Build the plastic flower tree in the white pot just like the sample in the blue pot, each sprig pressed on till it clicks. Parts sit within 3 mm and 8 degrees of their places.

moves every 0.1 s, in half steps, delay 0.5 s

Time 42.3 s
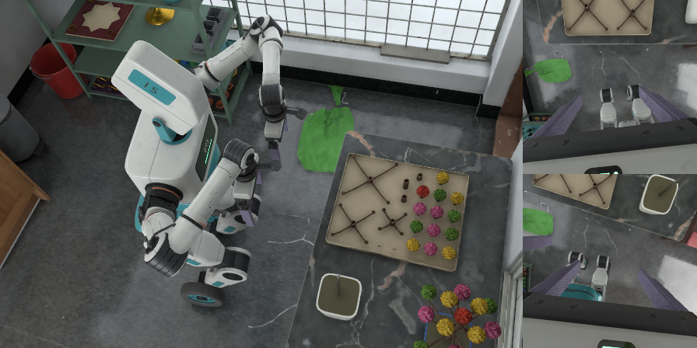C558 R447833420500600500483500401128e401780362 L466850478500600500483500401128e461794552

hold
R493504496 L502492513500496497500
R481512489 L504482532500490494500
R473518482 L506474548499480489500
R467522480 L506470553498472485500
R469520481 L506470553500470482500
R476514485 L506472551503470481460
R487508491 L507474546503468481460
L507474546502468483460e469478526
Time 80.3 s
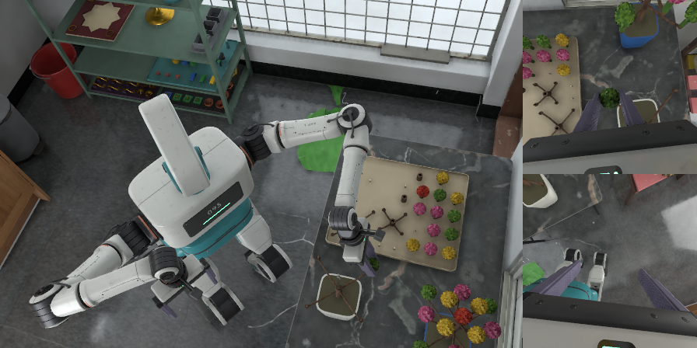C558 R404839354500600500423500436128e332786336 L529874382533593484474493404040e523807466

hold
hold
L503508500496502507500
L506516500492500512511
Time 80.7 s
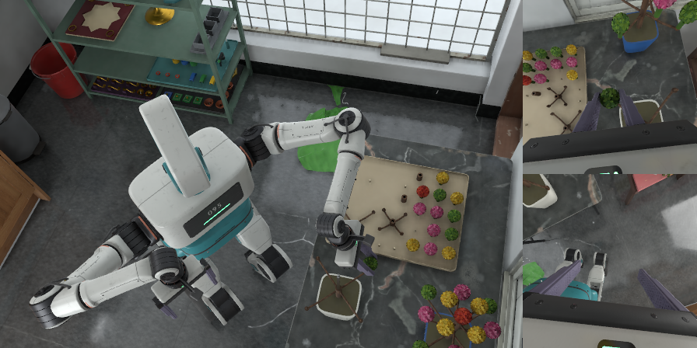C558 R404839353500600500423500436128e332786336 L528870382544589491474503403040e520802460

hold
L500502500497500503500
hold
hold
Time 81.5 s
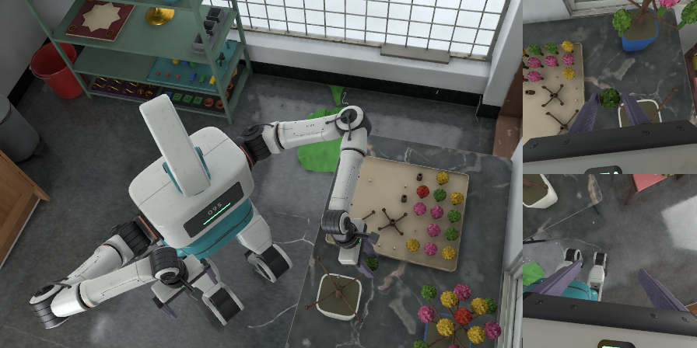C558 R404839354500600500423500436128e332786336 L529872382538592487474497404051e522804463

L548436524500502497500
L572458536500502497500
L588490545501502496500
L595514546501502496500e508522549
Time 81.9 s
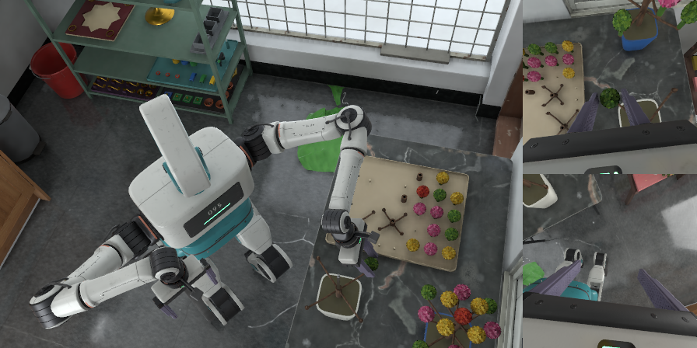C558 R404839354500600500423500436128e332786336 L529868382538592487474497404051e521803464

L595528546500502494500e506524548
L591534545500502494500
L589540544500502494500
L589544544500502494500
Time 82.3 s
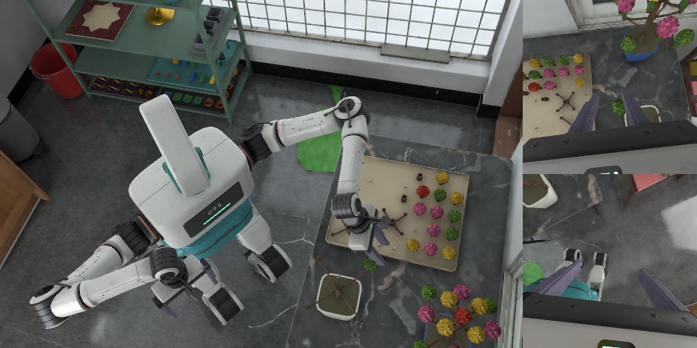C558 R404839354500600500423500436128e332786336 L541858388539591486472497404051e522804474

L587548544500502494500
L585552542498502493500
L584554541498502493500
L581558538500502494500
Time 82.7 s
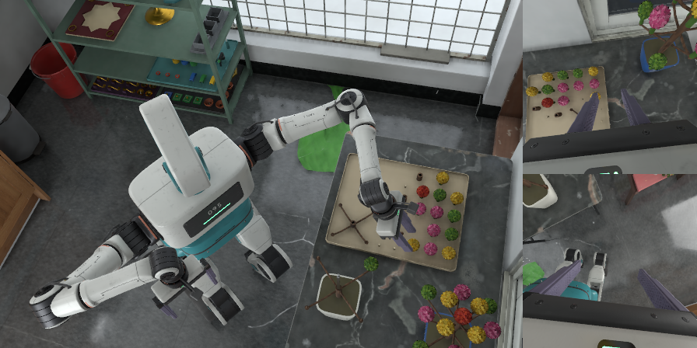C558 R404839354500600500423500436128e332786336 L562864398542590486471498404051e523810483

L576560537e502518504
L566564534500500497500e504516495
L554564526
L531556513
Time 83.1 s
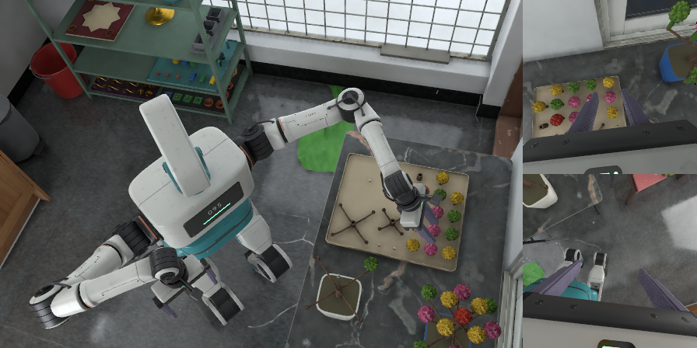C558 R404839354500600500423500436128e332786336 L581875408545588484469499405051e523817489

L510542504
L500522500
hold
hold
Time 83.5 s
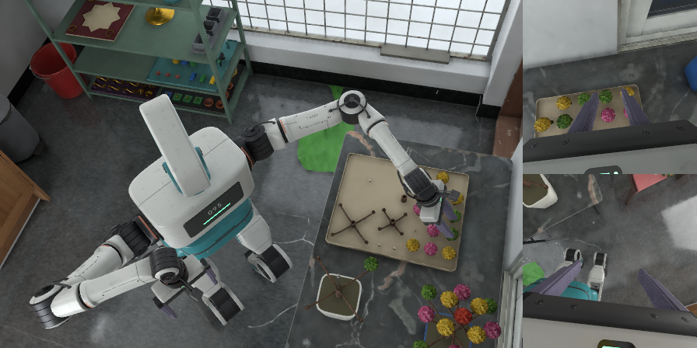C558 R404839354500600500423500436128e332786336 L597889416547587484468500405051e524821489

hold
L498518499
L498536499
L500546500
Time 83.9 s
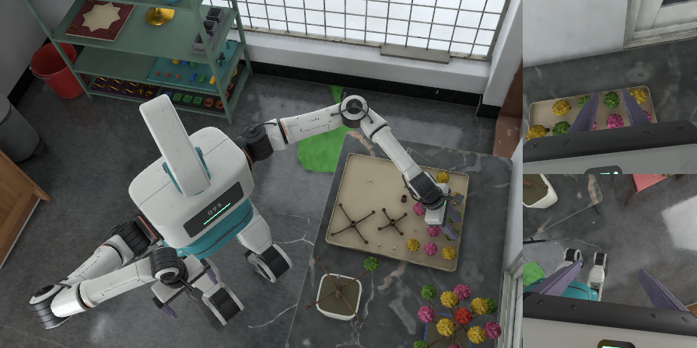C558 R404839354500600500423500436128e332786336 L600896418547587484468500405051e525823488

L501546498
L500540500
L500530500
L500516500
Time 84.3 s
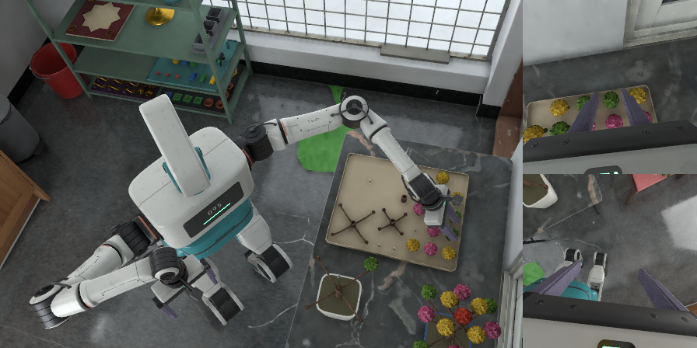C558 R404839354500600500423500436128e332786336 L599900418547587484468500405051e525824487

hold
hold
L500500500500500500460
L500500500500500500460
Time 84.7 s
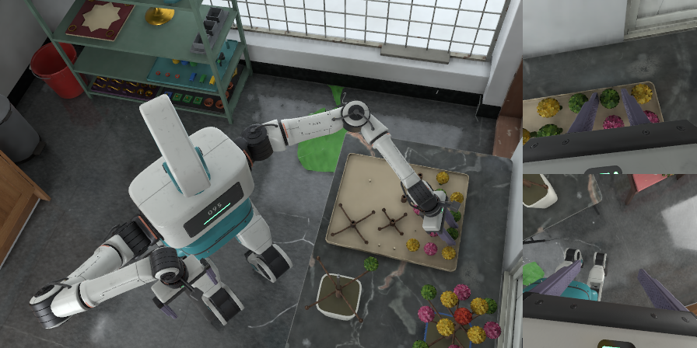C558 R404839354500600500423500436128e332786336 L599909417547587484468500405051e525827486

L500500500500500500460
hold
L500500500500500500490
L500500500500500500490
L500500500500500500490
hold
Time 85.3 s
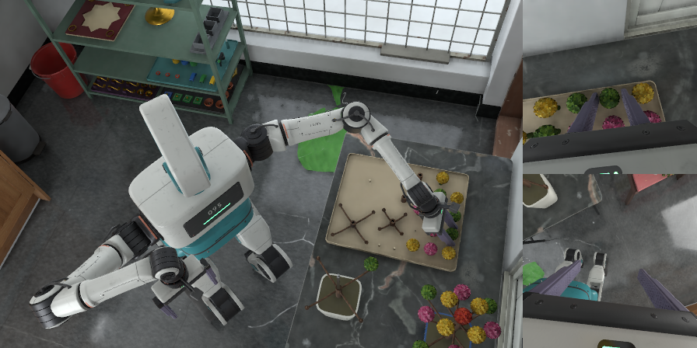C558 R404839354500600500423500436128e332786336 L599910417547587484468500405045e525827486

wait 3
L500476500
L495452496
L480436483
L464434468e497470500
L449436455
L440442445500502500500
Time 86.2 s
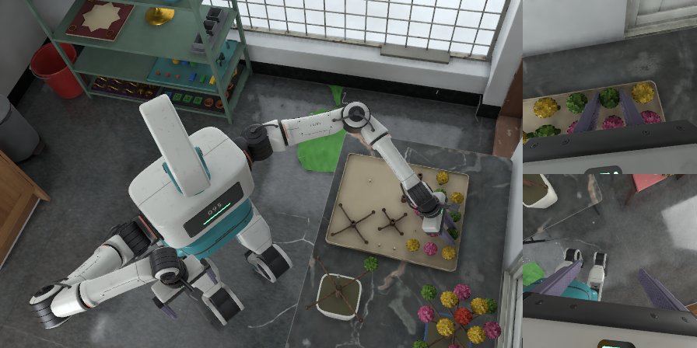C558 R404839354500600500423500436128e332786336 L600908417547587484468500405040e525827486

L435450441
L433454439
L433456439
L432460438
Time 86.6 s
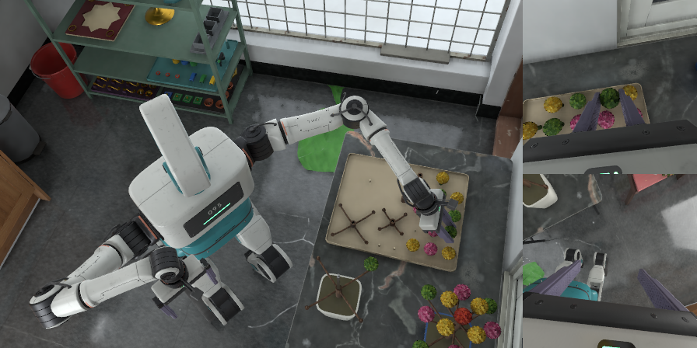C558 R404839354500600500423500436128e332786336 L592893411548586484468500405040e525821487

L429462438502502501500e497470452
L428462437e494468449
L429464435e492470445
L430466437
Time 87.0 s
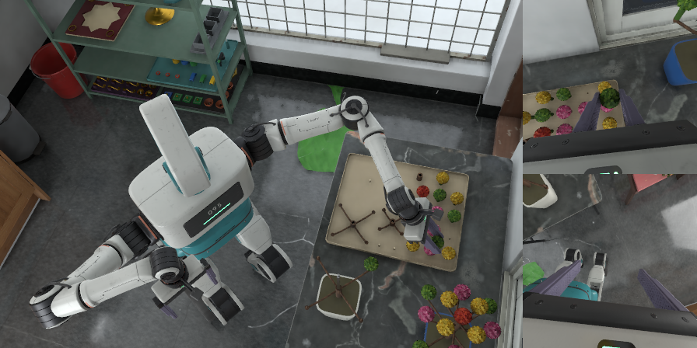C558 R404839354500600500423500436128e332786336 L578883398548586483468500405040e525816481

L429466435500502500500
L429468435
L429468435
L429470435499502502500
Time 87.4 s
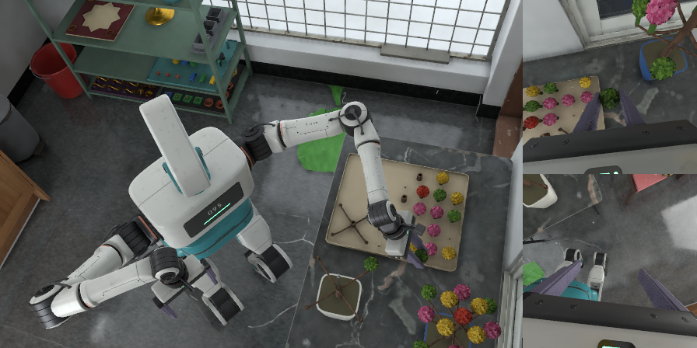C558 R404839354500600500423500436128e332786336 L562874383547587484467500406040e524810469

L427472434
L427476434
L426478436e458478429
L427482434
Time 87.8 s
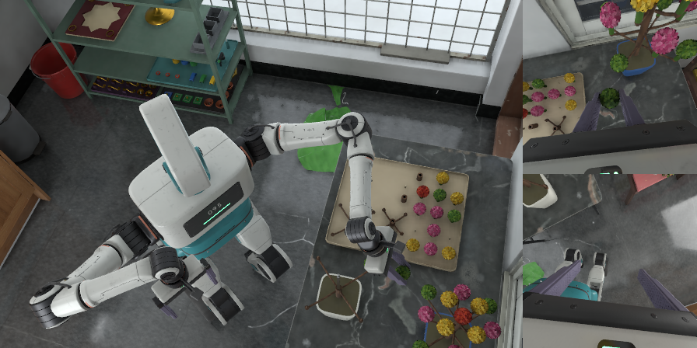C558 R404839354500600500423500436128e332786336 L547867369547587484466501406040e520805455

L433494439
L443510450
L465522470
L488528487
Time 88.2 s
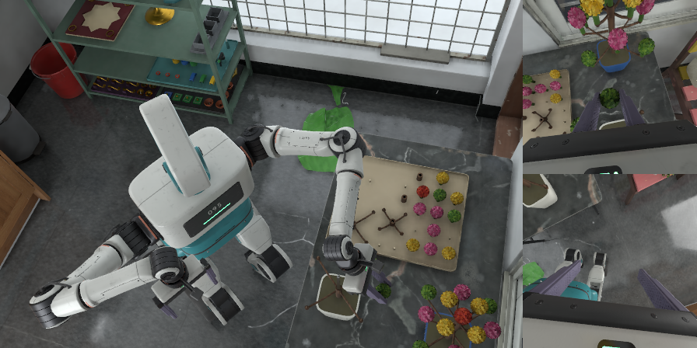C558 R404839354500600500423500436128e332786336 L531861354547587483466500406040e513801440

L500522497
hold
hold
hold
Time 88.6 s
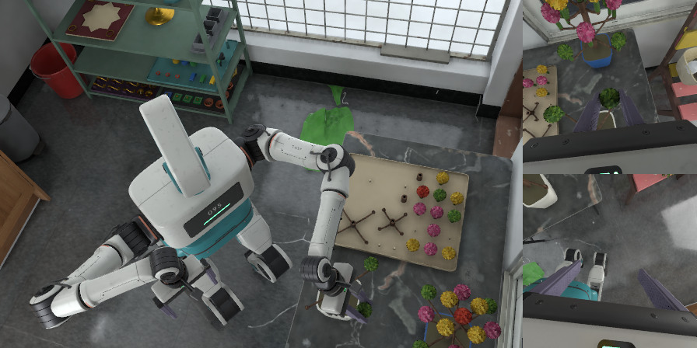C558 R404839353500600500423500436128e332786336 L519863344547587483466500406040e506801428

hold
L502506501
L502514501
L500518500
L500516500
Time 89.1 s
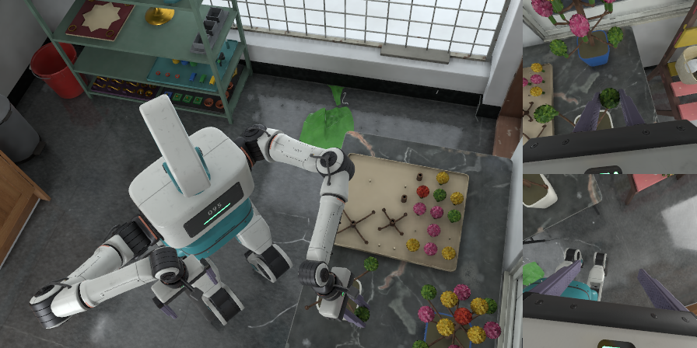C558 R404839354500600500423500436128e332786336 L519865343547587482465500406040e506802428

L498514499502500501500
L500514500504500501500
L498516499506500502500
L500516497507500504500
hold
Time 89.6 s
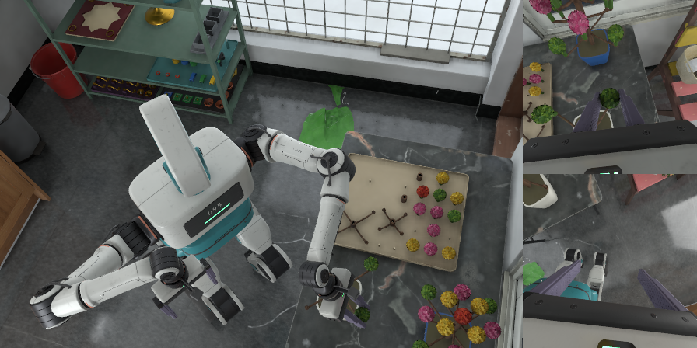C558 R404839354500600500423500436128e332786336 L519868343547587482465500406040e507803428

hold
hold
hold
L500502500502500501500
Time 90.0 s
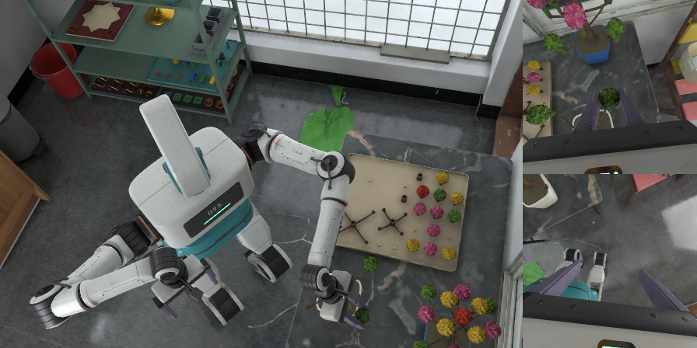C558 R404839354500600500423500436128e332786336 L519872343545588485465502406040e506805425

L500510500505500504500
L500518500507500504500
L500524500507500504500
L499528502507500504500
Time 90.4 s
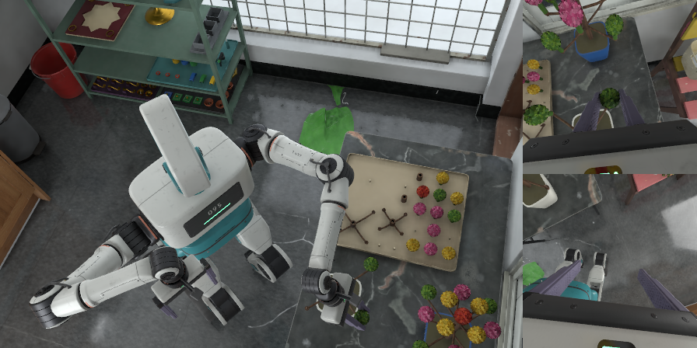C558 R404839354500600500423500436128e332786336 L519872343545588487465503406040e505805425

L499528502
L500530503
L500530503503500503500
L499524504
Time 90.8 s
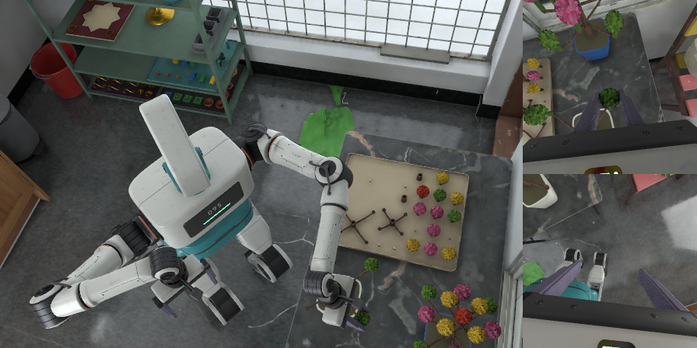C558 R404839354500600500423500436128e332786336 L519874343543590490465506406040e504807423

L499510502499500502500
L499494502496500499500
L499480504485500492500
L496472507478500489500
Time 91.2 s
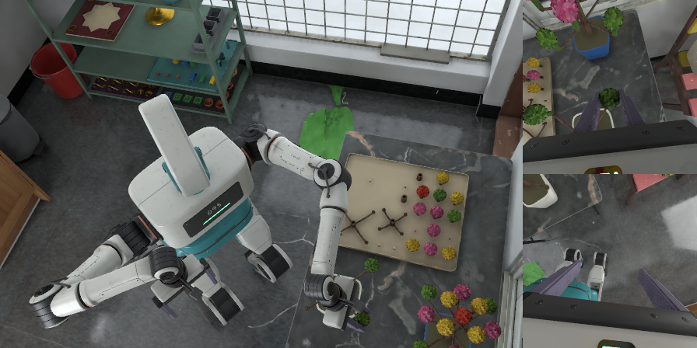C558 R404839354500600500423500436128e332786336 L519875343543590491466507406040e504808422

L498478506482500493500
L500492503496500499500
hold
hold
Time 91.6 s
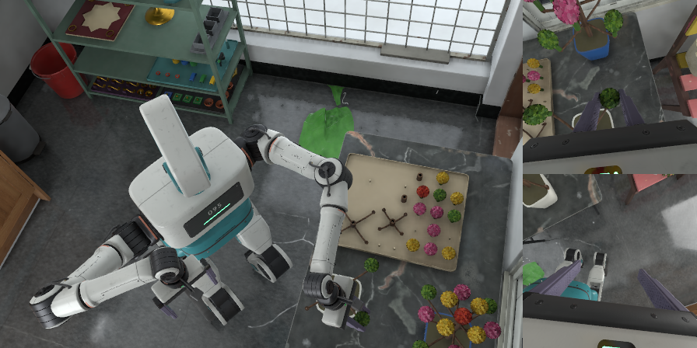C558 R404839353500600500423500436128e332786336 L519873343546588486465503406040e506806425

hold
hold
L497500500
hold
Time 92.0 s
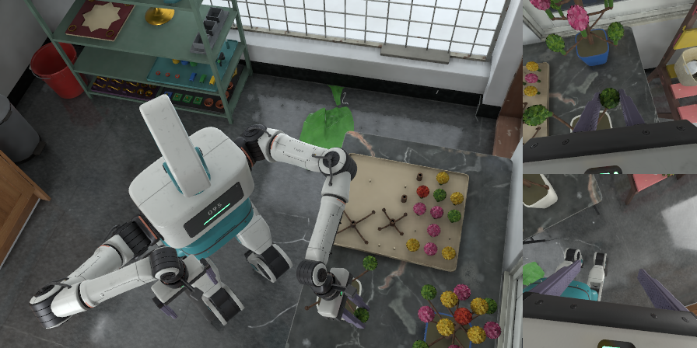C558 R404839353500600500423500436128e332786336 L518870344548585480465498406040e508804429

L499500502
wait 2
L500506500506500505500
L501512498508500509511
L500510500505500507500
hold
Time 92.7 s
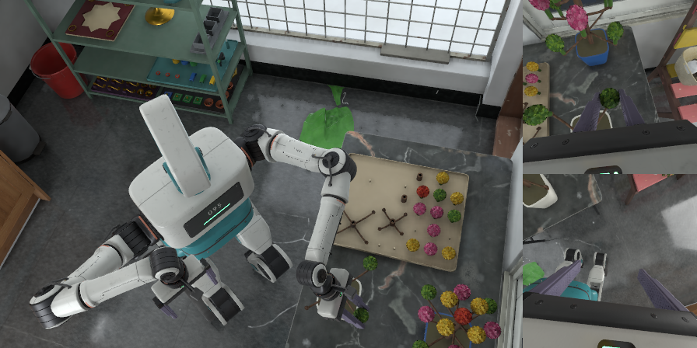C558 R404839354500600500423500436128e332786336 L518870344548585480465498406040e508804429

L500500500
hold
hold
hold
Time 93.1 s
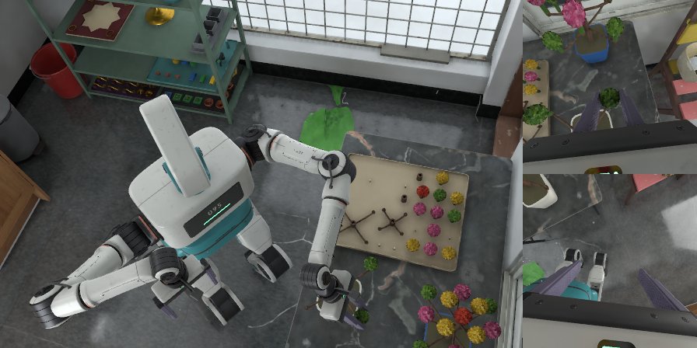C558 R404839353500600500423500436128e332786336 L518872343544588483465500406048e507805427

hold
hold
L503500500
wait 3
L500476500
L502450501
L511432512
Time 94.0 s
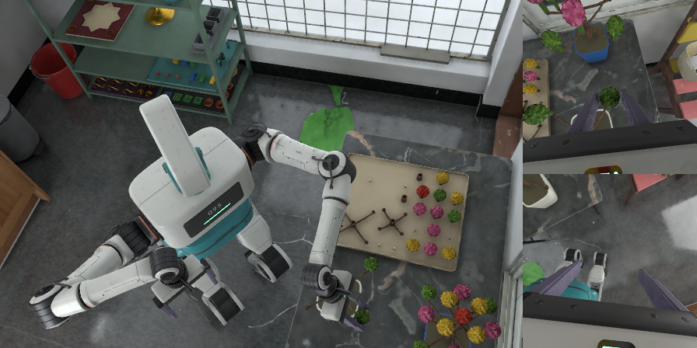C558 R404839354500600500423500436128e332786336 L519872343544588483465499406051e507805427

L527432526
L549454548
L564484567502498501500
L572504576e541500575
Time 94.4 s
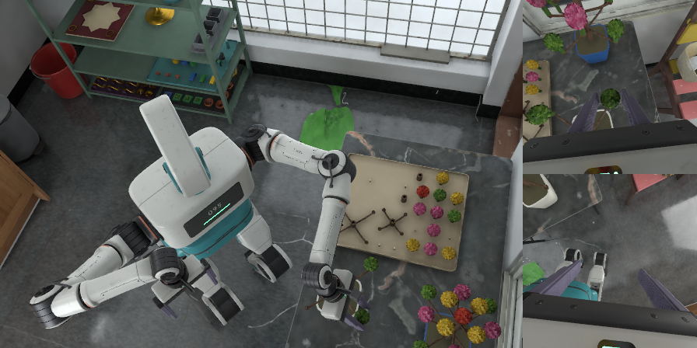C558 R404839354500600500423500436128e332786336 L519866344544588483465499406051e507803428

L575512576e538504578
L573516574502500501500
L572522573502498501500
L570524575502498501500
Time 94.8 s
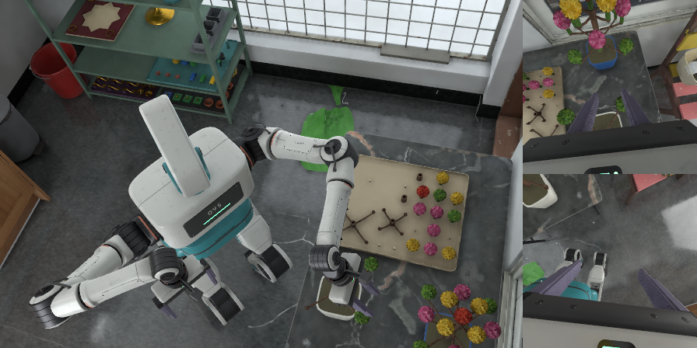C558 R404839354500600500423500436128e332786336 L528857354544588483466499406051e512799439

L570526575502498501500
L572526573502498501500
L572528573502498501500
L572528573502498501500
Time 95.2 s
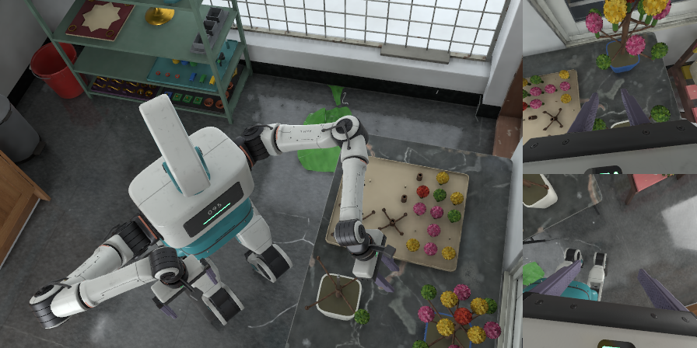C558 R404839354500600500423500436128e332786336 L544860370544589484466499406051e520802456

L570530575502498501500e504520556
L569530573502498501500
L569530570502498501500
L570534572
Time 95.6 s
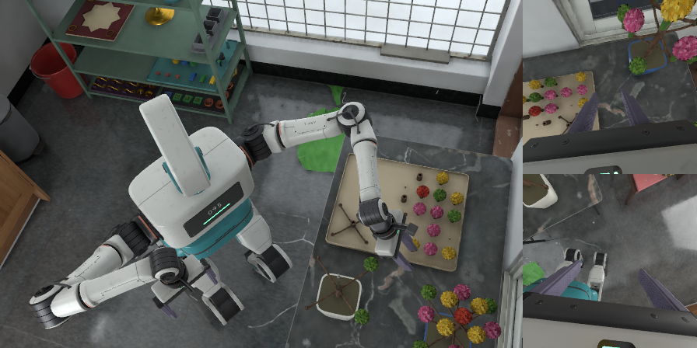C558 R404839354500600500423500436128e332786336 L560866387543589485467500406051e523808472

L570534572500498500500
L570536572
L569538570502498501500
L567540569
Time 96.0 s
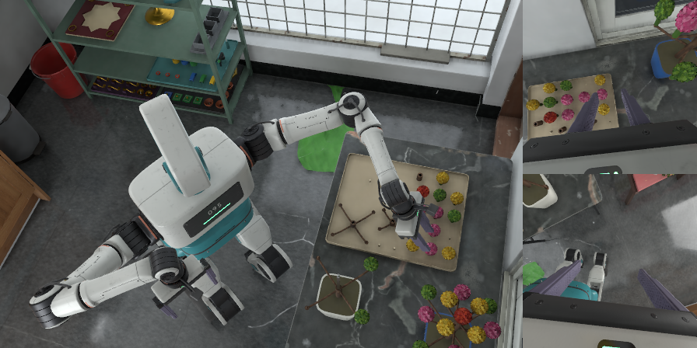C558 R404839354500600500423500436128e332786336 L575873403541590486468500405051e524813484

L564542567
L558548561
L547550549e500508503
L529546528e501508498
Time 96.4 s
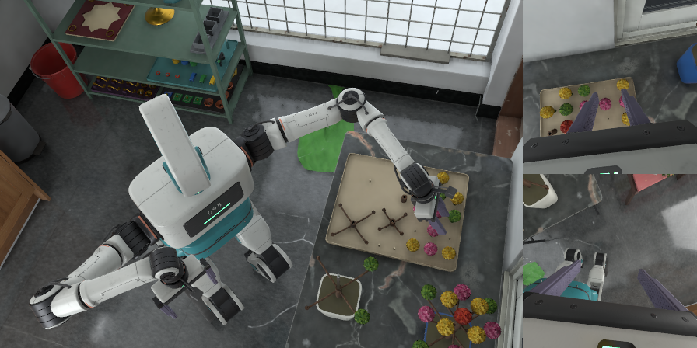C558 R404839354500600500423500436128e332786336 L591881419540591487469500405051e523819492

L511536509e501510498
L502524504
hold
hold
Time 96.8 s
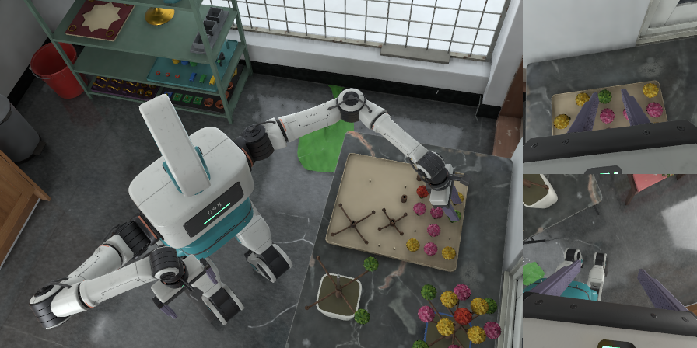C558 R404839354500600500423500436128e332786336 L603891433540591487469500405051e523823494

hold
L500516500499500502500
L498534499
L498546499
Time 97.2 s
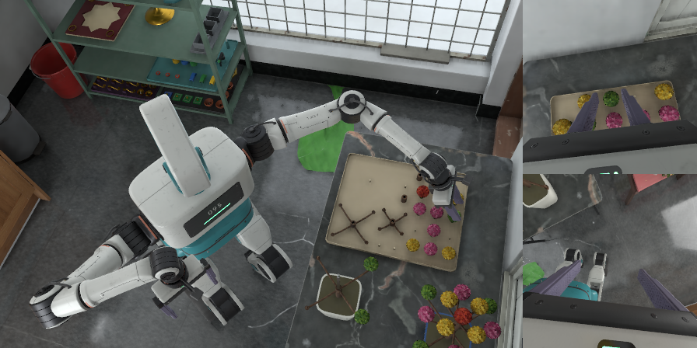C558 R404839354500600500423500436128e332786336 L605897434541591487470500405051e523824493

L500546500
L500540500
L500530500
L500516500
hold
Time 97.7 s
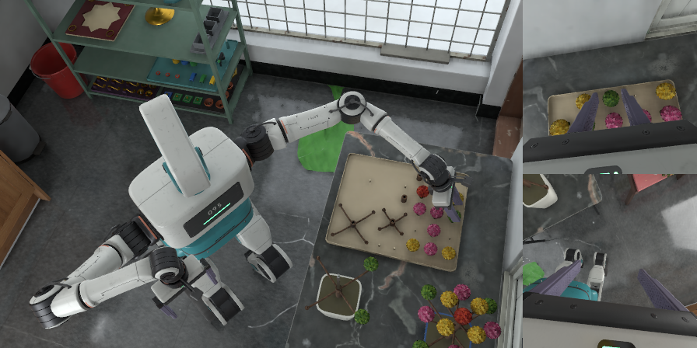C558 R404839354500600500423500436128e332786336 L604901434540591487470500405051e524826493

hold
L500500500500500500460
L500500500500500500460
L500500500500500500460
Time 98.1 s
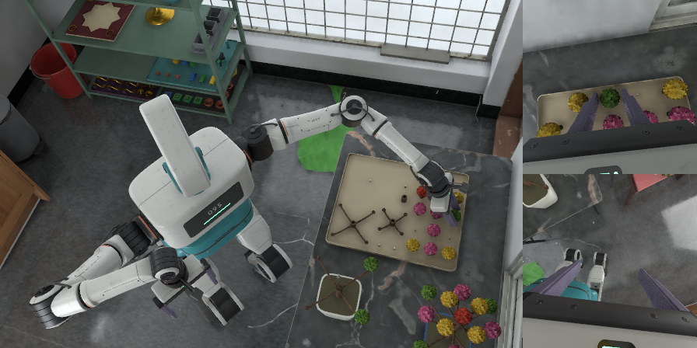C558 R404839354500600500423500436128e332786336 L604909434540591487470500405051e524828491

L500500500500500500460
hold
hold
hold
hold
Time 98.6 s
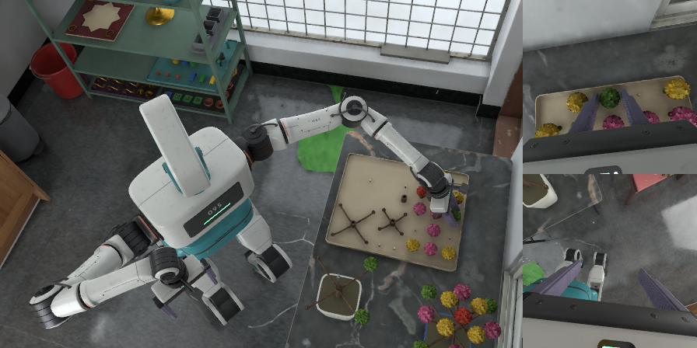C558 R404839354500600500423500436128e332786336 L604909434540591487470500405040e524828491

hold
L497474500
L491448498
L470434489
L443432480
L426434472
L414442470502498501500
L409450468e491486519
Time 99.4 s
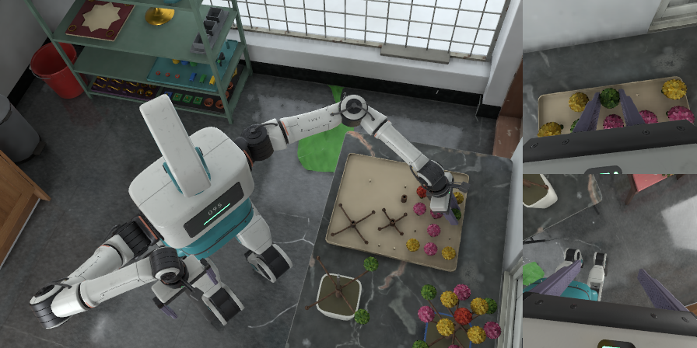C558 R404839354500600500423500436128e332786336 L604904434540591487469500405040e524826493

L405456465e495484509
L404460467500498503500
L404460467
L403462466
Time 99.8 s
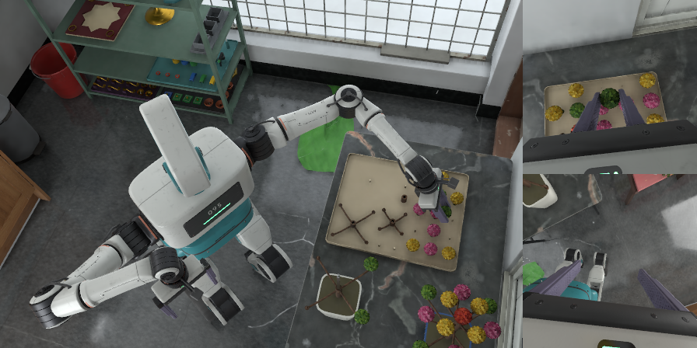C558 R404839354500600500423500436128e332786336 L588890428541590487470500405040e521824500

L401464464
L401464464
L400466463500498503500e506466463
L400468463e506460457
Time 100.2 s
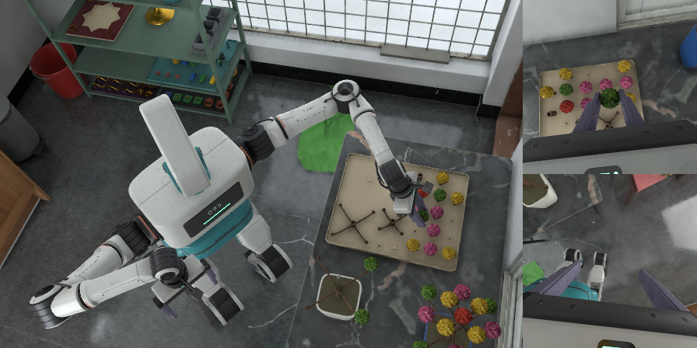C558 R404839354500600500423500436128e332786336 L568880421541590487471500404040e520821501

L400470466500498500500
L400470463
L400472463
L398474464e494452428
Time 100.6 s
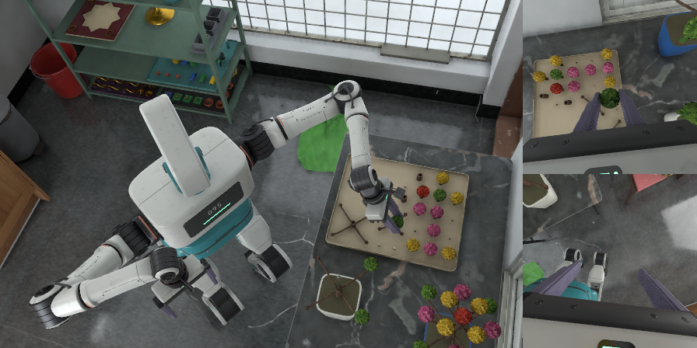C558 R404839354500600500423500436128e332786336 L547872413541590488472499404040e521816496

L398474464e486448424
L398476464500500503500e480450419
L401482464e476456415
L405494465e472462417
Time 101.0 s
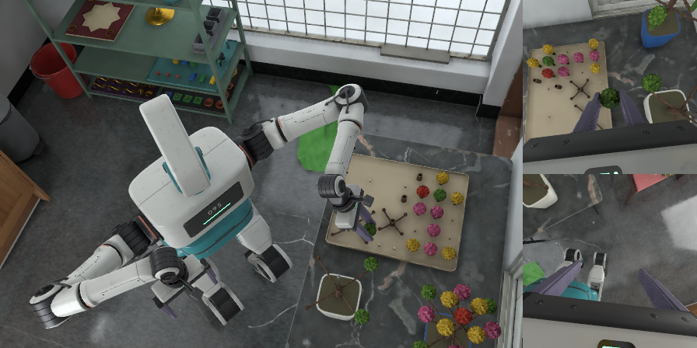C558 R404839354500600500423500436128e332786336 L525865405542590488473500404040e522807483

L416506469
L448520481
L480532493
L497524497
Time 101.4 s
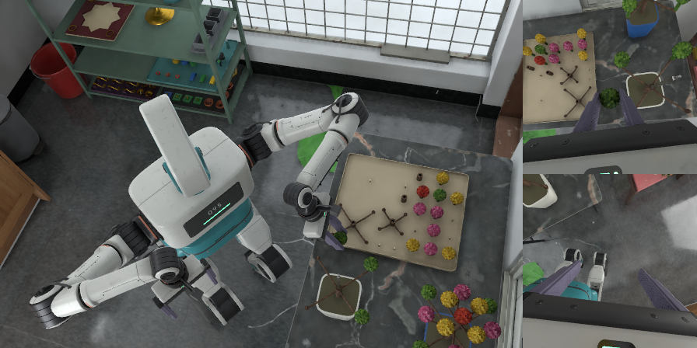C558 R404839354500600500423500436128e332785336 L503860397541590489473500404040e518796466

L500508500
L500500500
hold
hold
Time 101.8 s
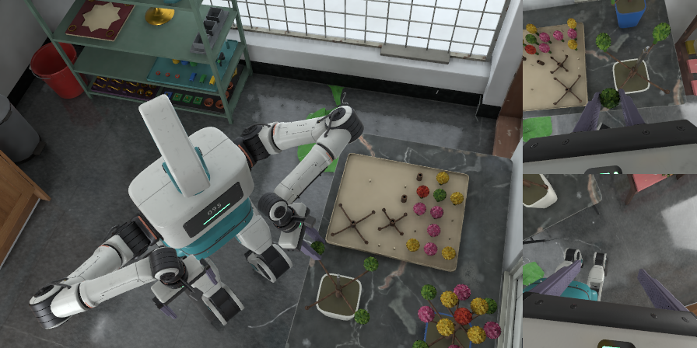C558 R404839354500600500423500436128e332786336 L491864392541591488473500404040e515793454

L500508500
L502514501498498499500
L502516501
L500514500
L500516500498502499500
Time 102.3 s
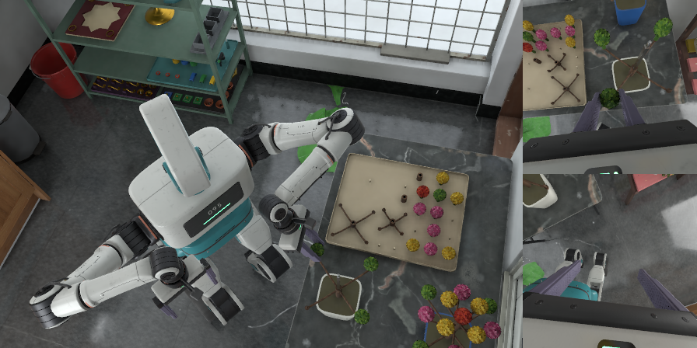C558 R404839354500600500423500436128e332786336 L491865392540591488473499404040e515794454

L500518500
L499518502494500498500
L497516500491498495500
L500512500
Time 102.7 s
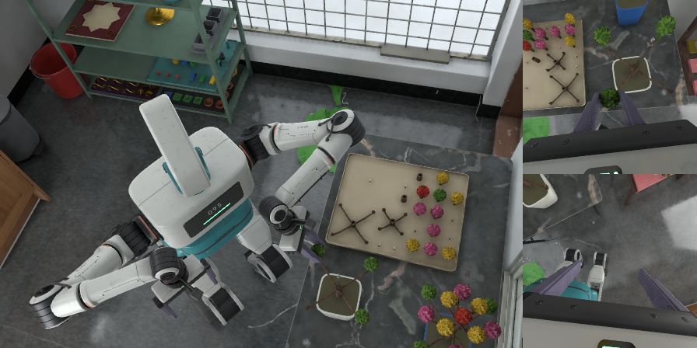C558 R404839354500600500423500436128e332786336 L491868392541590488474499403040e515795453

hold
hold
L500510500496500499500
L500518500493500496500
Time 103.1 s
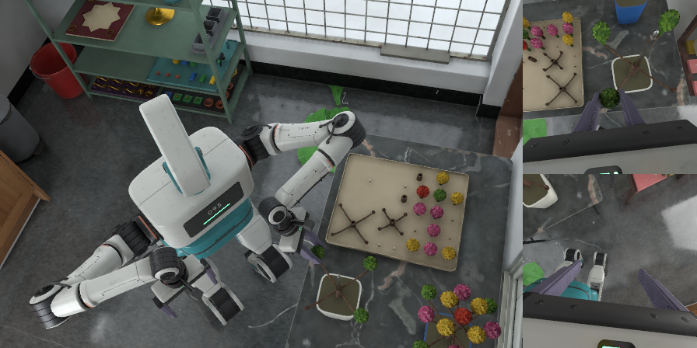C558 R404839354500600500423500436128e332786336 L490872392543589484474496404040e516796452

L500522500493502496500
L501526498494502498500
L501528498497500500500
L503528497499500502500
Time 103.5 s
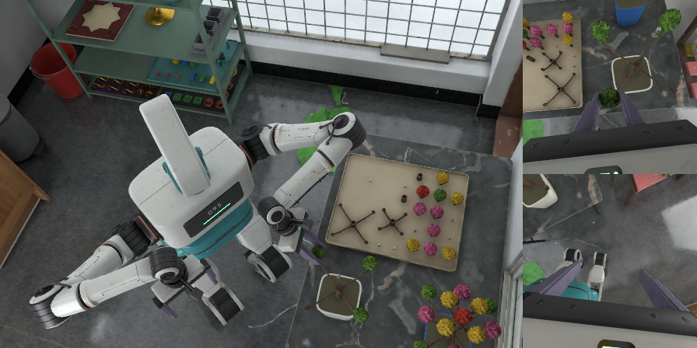C558 R404839354500600500423500436128e332786336 L490873393544588483474494404040e516797452

hold
hold
L503510497506500505500e500498503
L503494497512500508500e499490507
